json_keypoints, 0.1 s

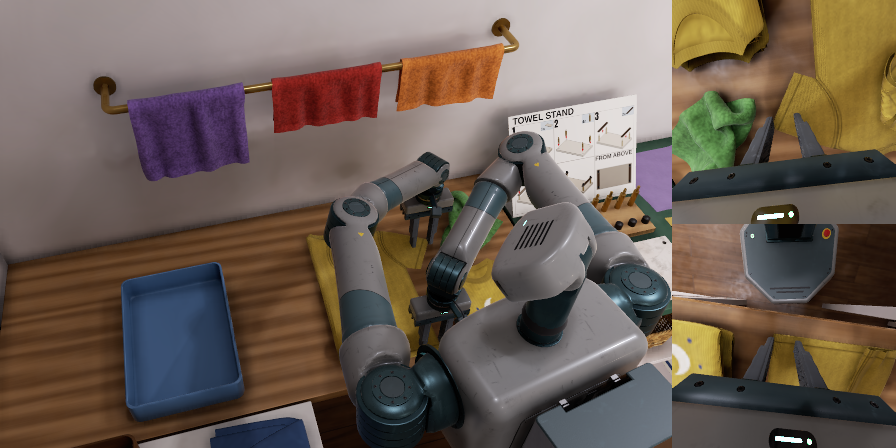R 340 -43 824, 0 0 -100, 17 98 0, 38. L 632 -183 823, 0 0 -100, 18 98 0, 38. Base. Camera -296 503 2099, 62 -29 -73, -42 -91 0
{"right": {"points": [339.8, -43.4, 944.2, 334.8, -71.4, 824.1, 344.8, -14.5, 824.3]}, "left": {"points": [632.3, -183.5, 942.9, 636.9, -155.1, 822.9, 626.6, -211.7, 822.9]}, "base": [0.0, 0.0, 0.000]}

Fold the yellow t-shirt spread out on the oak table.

{"right": {"points": [340.2, -43.4, 942.0, 335.2, -71.4, 821.9, 345.2, -14.5, 822.1]}, "left": {"points": [632.5, -183.9, 940.1, 637.1, -155.6, 820.1, 626.8, -212.1, 820.1]}, "base": [0.1, 0.1, 0.000]}
